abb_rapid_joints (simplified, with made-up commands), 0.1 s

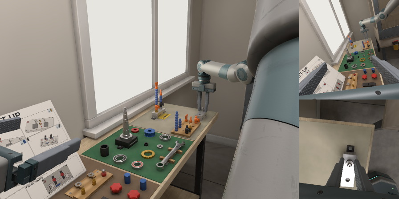R joints 46 28 5 39 15 -90 55, 664 -596 44, -1 -1 -100, -99 -17 1, 29. L joints -13 41 34 110 -63 80 -74, 453 397 329, 46 -86 -22, -89 -42 -19, 128. Torso joints 918. Base. Camera 37 539 525, 65 -69 -31, -73 -68 -1
T_ROB_R: MoveAbsJ [45.5,28.3,5.3,39.1,14.8,-89.5,55.3], v10, fine, tool0;
T_ROB_R: g_MoveTo 28.6;
T_ROB_L: MoveAbsJ [-13.2,40.8,34.2,109.8,-62.8,80.3,-74.0], v10, fine, tool0;
T_ROB_L: g_MoveTo 128.0;
Set_torso [917.8];
Set_base [0.0,0.0,0.0];

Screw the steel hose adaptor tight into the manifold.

T_ROB_R: MoveAbsJ [45.6,30.0,-0.1,38.7,20.3,-88.8,23.9], v300, fine, tool0;
Set_base [-0.1,0.1,0.0];
